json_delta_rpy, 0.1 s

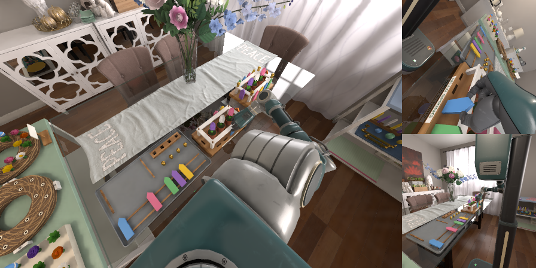R 243 -486 103, 32 2 -95, 5 100 4, 17, tips 14 25 124, 14 69 126, 7 45 63, -10 43 56, -22 41 51. Base. Head -46 60. Camera 95 -52 755, 35 -36 -87, -72 -69 0

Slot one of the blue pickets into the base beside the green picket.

{"arm": {"grip": 0.02, "thumb": {"thumb_x": -0.2, "thumb_y": -3.6, "thumb_z": 0.7}, "index": {"index_x": -0.7, "index_y": 3.1, "index_z": 0.0}}}
